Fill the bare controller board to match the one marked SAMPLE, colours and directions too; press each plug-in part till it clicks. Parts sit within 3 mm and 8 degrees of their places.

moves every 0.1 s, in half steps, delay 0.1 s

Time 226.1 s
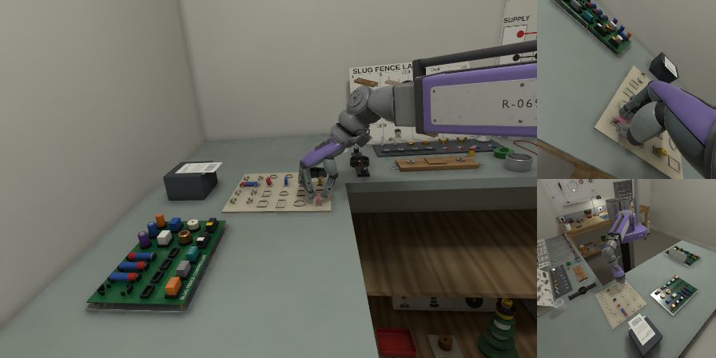C522 R520586428499600500401499515010t515535622i523560622m506560623r492531579l482532571e561532407

R502506499t500505500i500495499m500495500
Rt500499500i500498500m500495500
Rt501506498m500497499r500500499l500500499
Rt502513495i499496499m500496497r500499496l501499497
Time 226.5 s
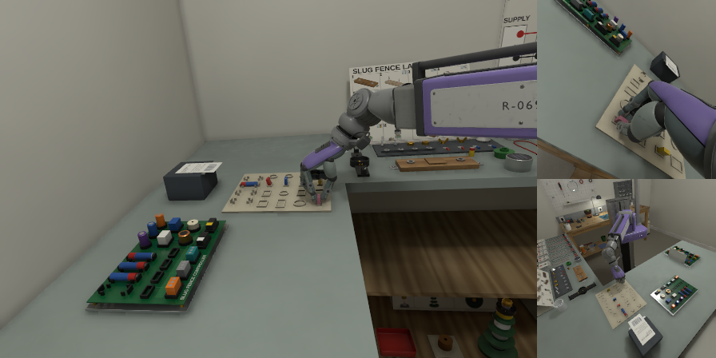C522 R520586428499600500401499515005t515536622i524557622m506556624r492532578l482532570e561533407

Rt502519492i499493498m500494496l502499496
Rt502517493r500499496l502499496
Ri498492497m499491496r500499496l502500496
R499496498r500499496l501499496
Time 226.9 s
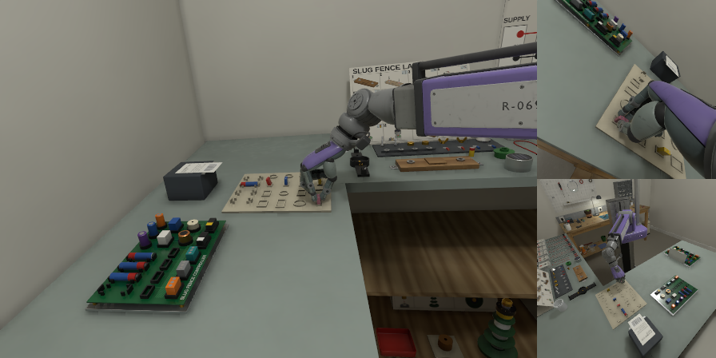C522 R520587428499600500401499515003t515539622i524557622m507557623r492530574l483531565e561533407

R492488494r500499496l501499496
R481480488r500499496l501499496
R454478472i499492498r500499496
R424482455500498500500r500499496l500500498
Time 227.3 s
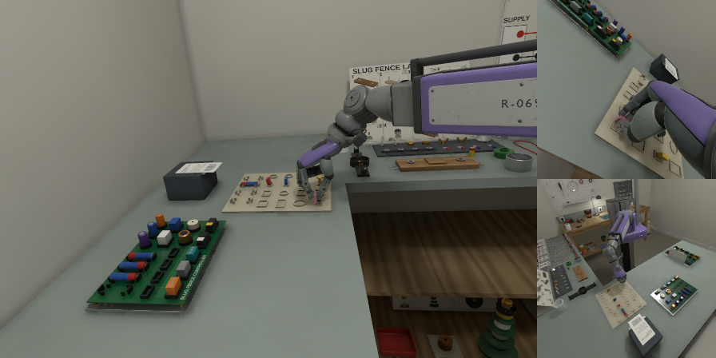C522 R514583425500600500401500515003t515539622i523557622m506556623r492529569l484530560e557530404

R405484443r500499496
R397484437
R396486435r500500496l500501499
R394486436
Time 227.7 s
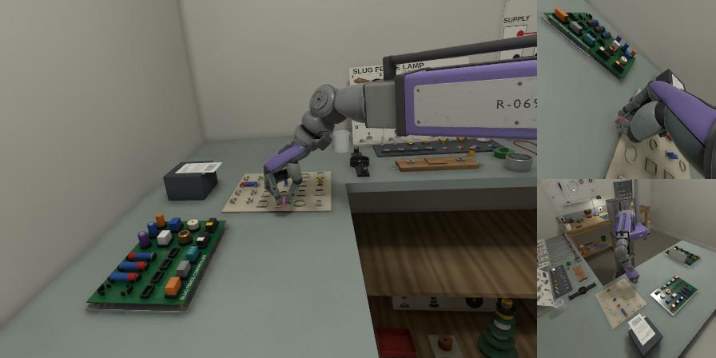C522 R493580412500600500401500514003t515538622i523556622m506556623r492528566l483530558e539528395

R394486436
R392486437501498502500
R394486436
R394486434
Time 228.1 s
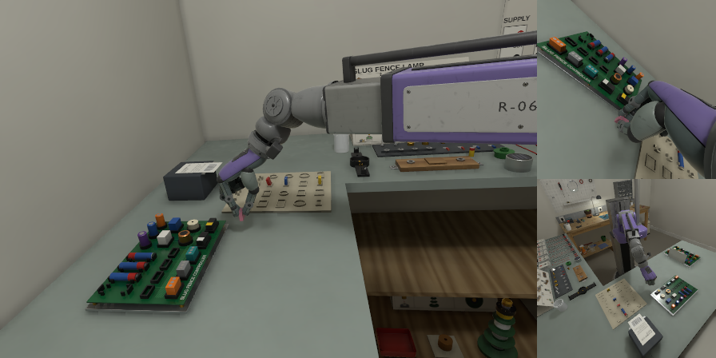C522 R470577399501600500401501514003t515538622i523556622m506556623r493528565l483531557e518526385

R394486436
R397488439
R411496447
R432508459
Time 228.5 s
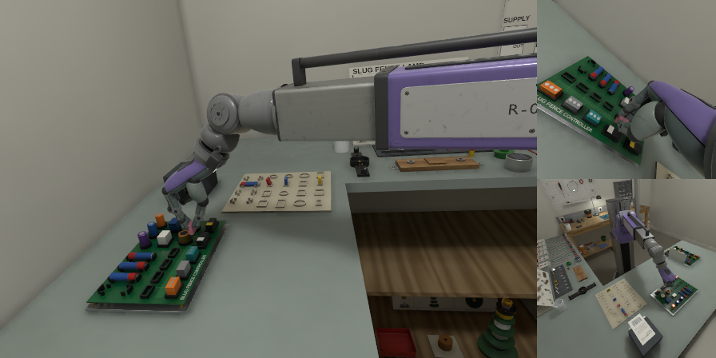C522 R448576386501600500401500514003t515538622i523556622m506556623r493528565l483531557e498524375

R462520477
R489526493
R502518499
hold
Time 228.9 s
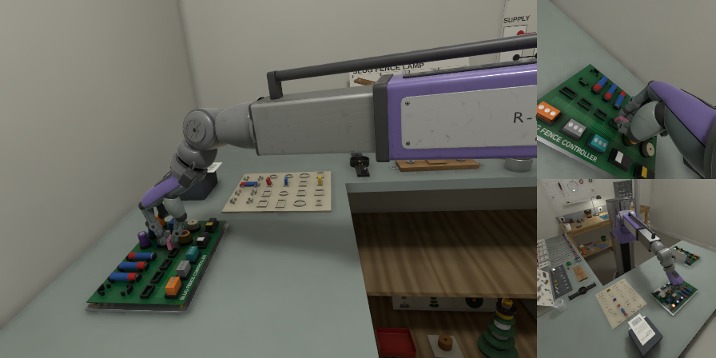C522 R443580383500600500401500514003t515538622i523556622m506556623r493528565l483531557e494528373

hold
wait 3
R503498503
hold
hold
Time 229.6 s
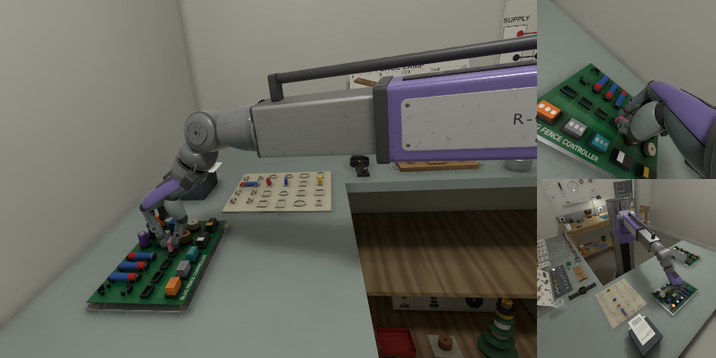C522 R443581383500600500401500514003t515538622i523556622m506556623r493528565l483531557e494529373

hold
R502500499496498499500
R502502499493498498500
R503508501
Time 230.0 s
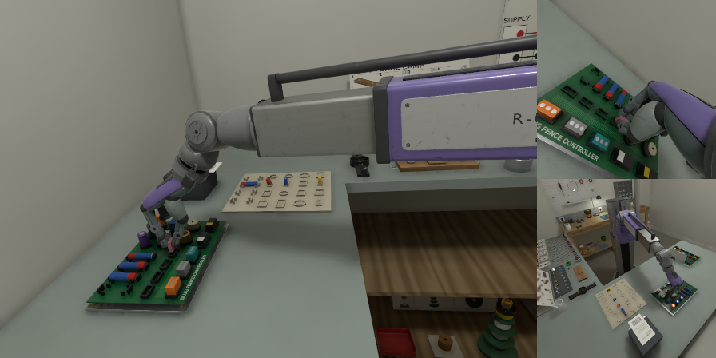C522 R443581383500600498401501513003t515538622i523556622m506556623r493528565l483531557e494529374

R503514501
hold
hold
R503504501
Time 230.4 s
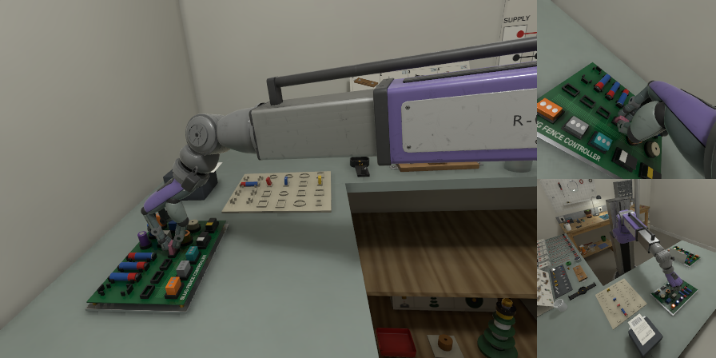C522 R443582382500600497401501513003t515538622i523556622m506556623r493528565l483531557e494530374

hold
Rt502520491i498491497m500491496r499501498l501500500
R503508501t503526487i498488496m499487494
R503514501t503527486i498487495m499487493
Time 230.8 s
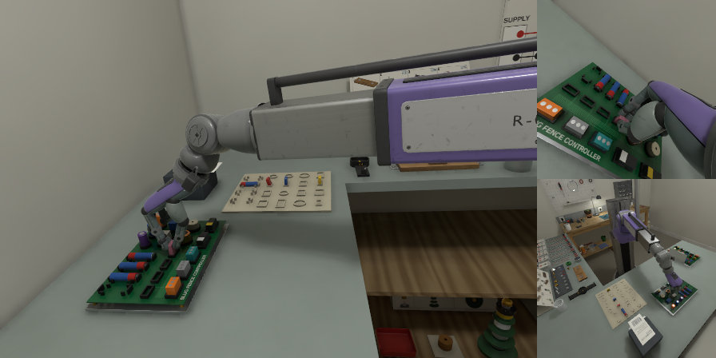C522 R443583382500600497401501513002t515539622i524556622m506556623r492529564l483531557e494530374

R503518501
R503522501m500486493
hold
R503514501499500498500
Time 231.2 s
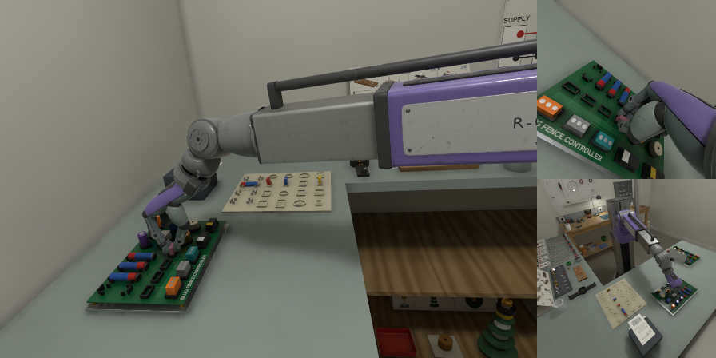C522 R443584383500600497401500513002t516539621i525556621m509556622r492529564l483531557e494532374

hold
hold
R502502499t502520491i497490497m496489495r500500499
R502494499t500507497i499497499m498497498l501500500
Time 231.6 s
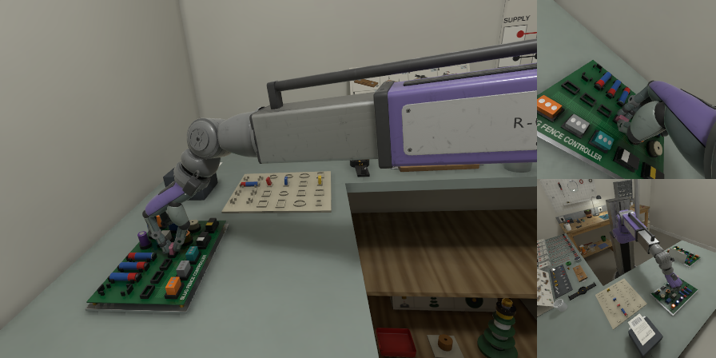C522 R443584383501600497401501513002t516539621i525556622m509557623r492529564l483531557e493531374

R502494499t500499500i500500499m501500500r499500500l499500500
Ri500501500m502500500r499500500l500500501
Rm501501500r500501500l500500501
Rt500500499i500501500r501500500l501500500
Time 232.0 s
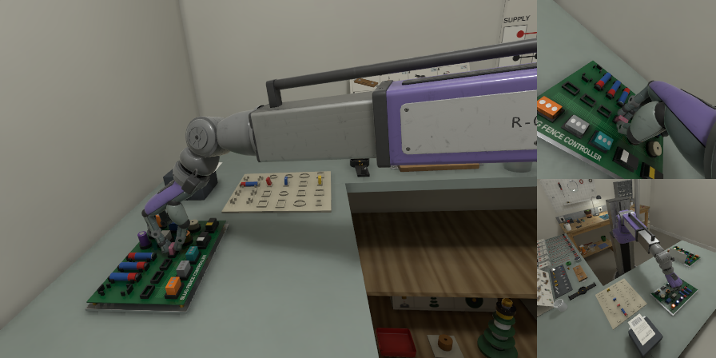C522 R443584383501600497401501513006t516537622i525558622m510558623r492529565l482530557e493531374

Rt500498499i500503500m500503499
R502492499t500494499i500507501m500506499r500500503l501500504
R503478503t500494500i499506501m498505500r499499506l501499506
R510468511t500496501r499501509l500501507
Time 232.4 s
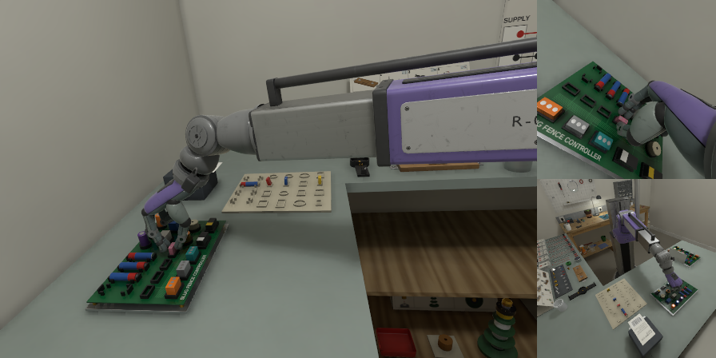C522 R443582383501600497401501513016t516532621i525564623m509563622r492529568l483530560e494529374

R534474541m498501501l500501505
R557486575t500502500i499500500m498499500r499503507l499503509
R570494596t500503500m499499500
R578496604502502499500t500509498i499497500m499496499r500501501l500501503
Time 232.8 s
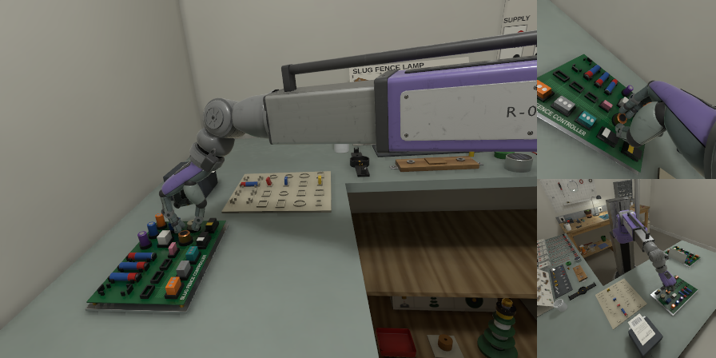C522 R453578397501600497401501513017t516532622i524565623m506563623r491531578l482532569e503526386

R580498605t499500500i500498500m500499500r500500501l500500502
R580498605502502499500t500504499i500498500m500498500r500499499l501500500
R578498606503502501500t500496501m500501501r500499500l500500501
R578498606r500500499
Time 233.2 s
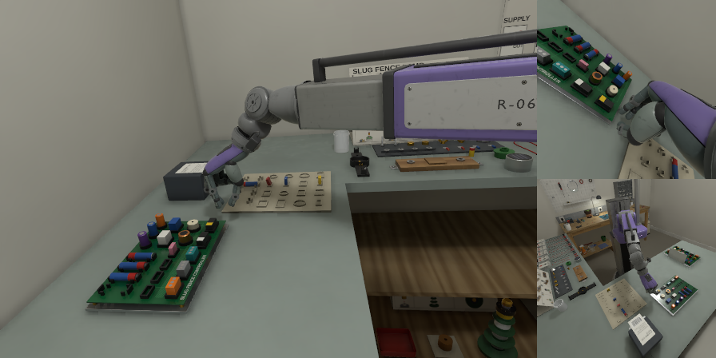C522 R470578419500600498401500514011t515536621i524562623m506562623r491531578l482532570e517526404

R578500606502502499500
R578500604i500501500
R580500605502502499500
R578498604502504499500
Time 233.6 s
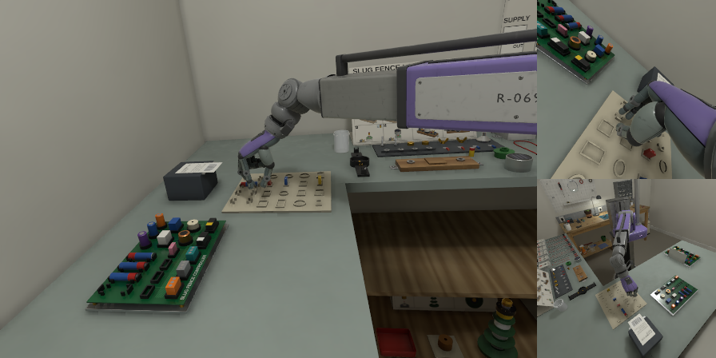C522 R487578442500600499401500515015t515532622i524563623m506562623r491531578l482532570e531527423

R570500594
R561502582
R544506558502500499500
R529506539
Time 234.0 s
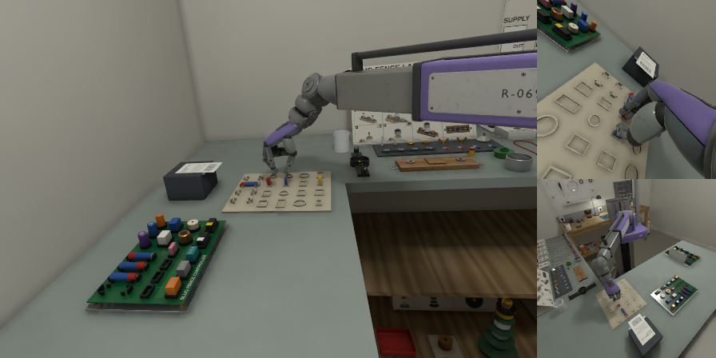C522 R500579460500600499401500516015t515532622i524563623m506562623r491531578l482532570e542527438

R514502516
hold
hold
hold
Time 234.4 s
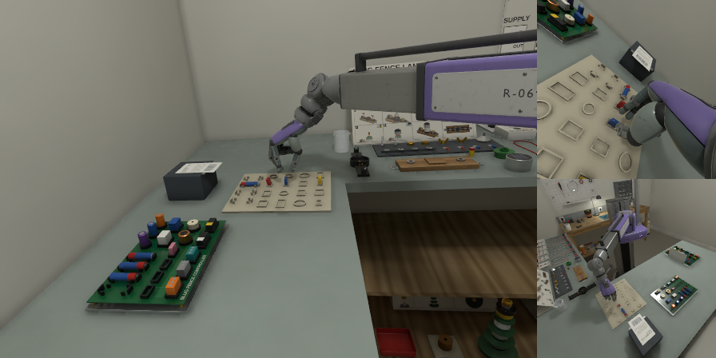C522 R502579462500600500401500517015t515532622i524563623m506562623r491531578l482532570e543528440

hold
hold
hold
R499500498
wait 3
R501510497502500499500
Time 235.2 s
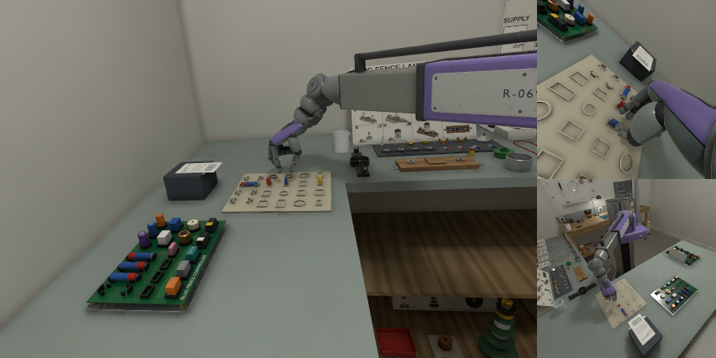C522 R502580462500600500401500517015t515532622i524563623m506562623r491531578l482532570e543528440

R501522496
R499526496
R499522498t500502500i500497500m500498500
R502516499t500505500i500494499m500494500
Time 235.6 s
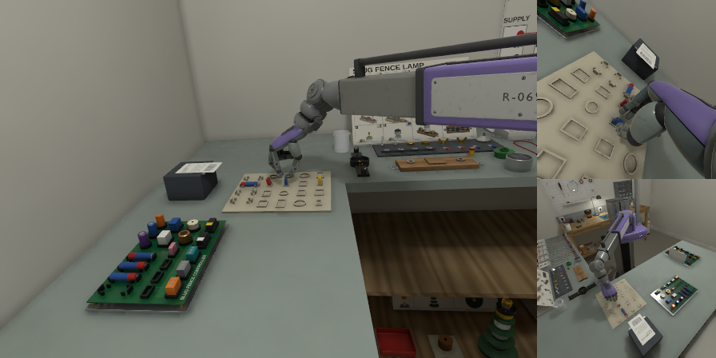C522 R501584462500600500401500516015t515532622i524563623m506562623r491531578l482532570e542532439

R502510499
Rt500504500i500495499m500494500
R500502500t500502500i500496499m500494500
Rt500503499i500499500m500498499
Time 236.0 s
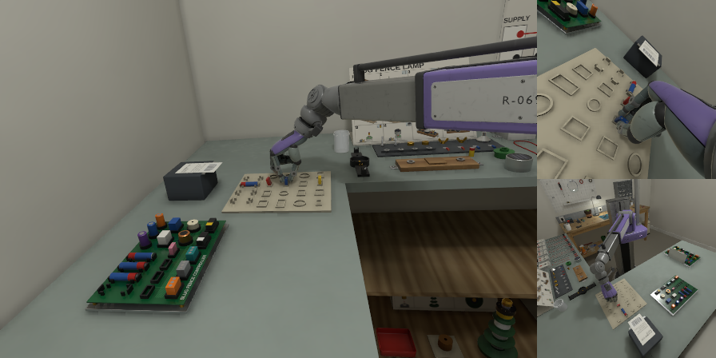C522 R501586462500600500401500517005t515536622i524557622m506556624r491531578l482532570e542534439

Rt501510496i499497499m500496497r500499497l501500498
Rt502517493i499495499m499494496r500499496l502499496
Ri498493498m499492496r500499496
R502498499i498492498m499491496r500499496l502500496
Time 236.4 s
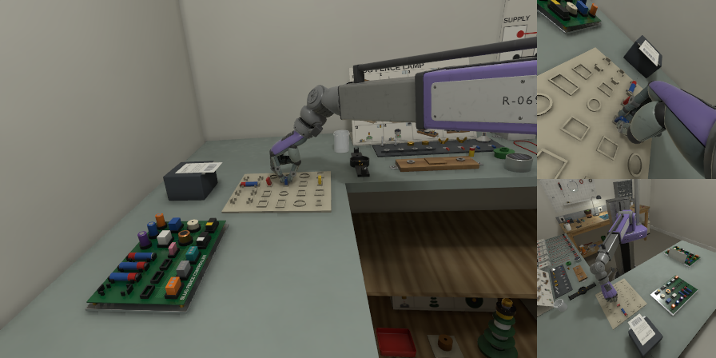C522 R501587462500600500401500517003t516538621i524557622m506556623r491531575l483531567e542534439

R501494497r500499496l501500496
R497486491t502515494r500499496l501499496
R486478478r500499496l501499496
R467478450r500499496l501500496
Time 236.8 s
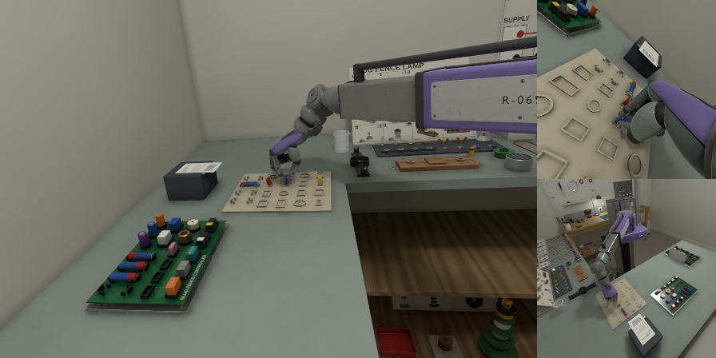C522 R501585460500600500401500516003t515538622i523556621m506555623r492529571l483530562e541532437

R449482423
R438486405500498500500r500499496l500500498
R431486397
R430486393r500500496l500500499
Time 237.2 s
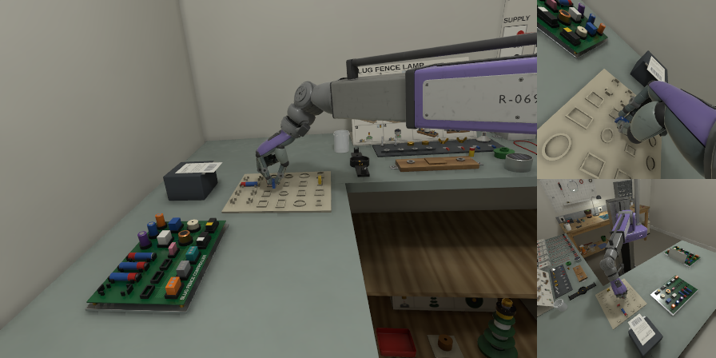C522 R489582443501600501401501516003t515538622i523556621m506555623r492528567l484530558e531529420

R430488393
R430490393
R430488393498498501500
R431488395t501516493r500501497
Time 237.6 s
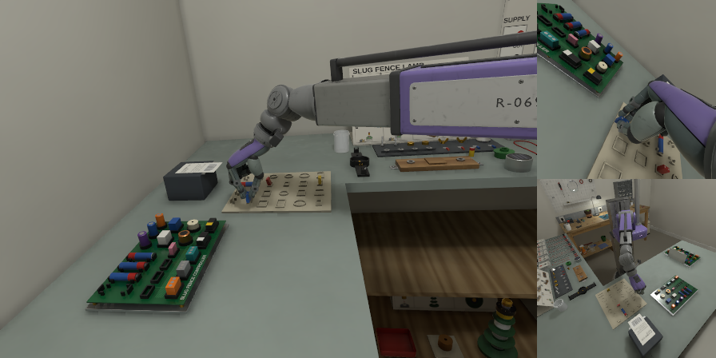C522 R473579420501600501401501516003t515538622i523556621m506555623r492528565l483531557e518527401

R431488395499498503500
R431488395
R431488395
R431488395500498500500
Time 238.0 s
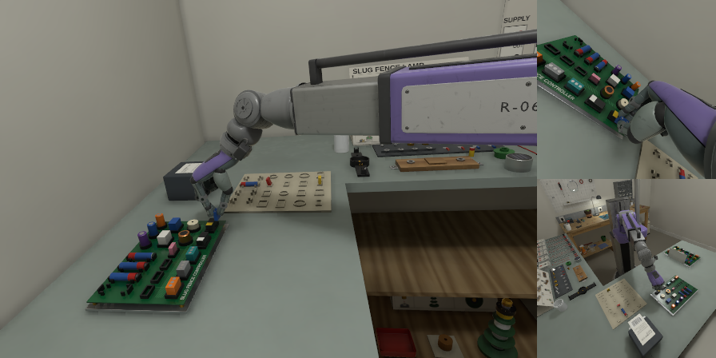C522 R458577398500600501401500515003t515538621i523556621m506555623r492529564l483531556e506525382

R433490396
R440496411
R453506428499498503500
R475520460
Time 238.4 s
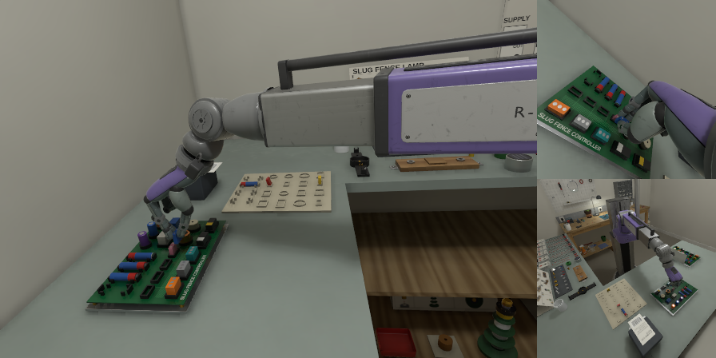C522 R444576377501600501401501514003t515538621i523556621m506555623r492529564l483531556e494525366

R493528487
R503518501
R503506501
hold
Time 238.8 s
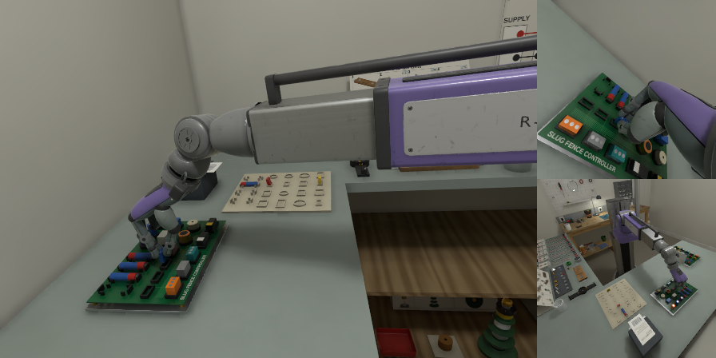C522 R441581374500600500401500513003t515538621i523556621m506555623r492529564l483531556e493529365

R503498501
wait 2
R503498503
hold
R503496503
